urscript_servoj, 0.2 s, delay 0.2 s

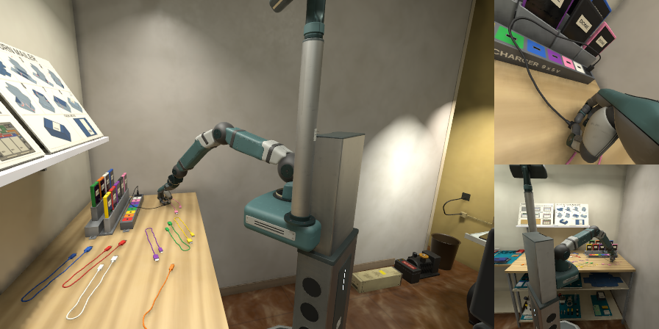R joints -5 66 66 11 -3, 782 75 2, 1 -4 -100, 99 13 0, 0, tips 17 39 105, 18 58 108, 7 44 74. Torso joints 650. Base. Camera -344 781 501, 61 -77 -20, -78 -62 3
servoj([-0.0853, 1.1453, 1.1586, 0.1898, -0.0609])
rq_move(255)
set_thumb([0.017, 0.039, 0.105])
set_index([0.018, 0.058, 0.108])
set_middle([0.007, 0.044, 0.074])
set_torso([0.650])
set_base([0.000, 0.000, 0.0000])

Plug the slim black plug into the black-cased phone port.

servoj([-0.0857, 1.1591, 1.1535, 0.1839, -0.0614])
set_thumb([0.018, 0.036, 0.105])
set_index([0.019, 0.057, 0.107])
set_base([0.000, 0.000, 0.0004])
